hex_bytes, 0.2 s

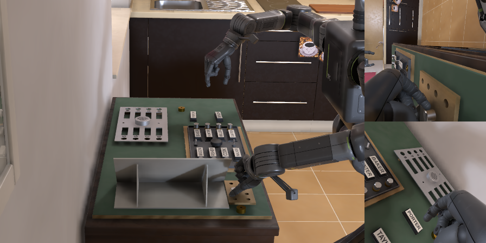R 140 659 2062, -1 100 0, -89 -1 -46, 35, tips 15 12 125, 15 81 126, 6 44 74, -10 40 66, -21 39 59. L 167 771 1462, -59 76 29, -44 0 -90, 10, tips 15 -28 125, 16 -62 126, 7 -43 74, -10 -40 66, -22 -39 59. Base. Camera 804, 1 37 93, 100 -3 0

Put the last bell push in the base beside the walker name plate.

800800800800800800A36800800800800800800800800800800800800800800800800800800800800800F867F47CC8007FD844800800800800800800800800800800800800800
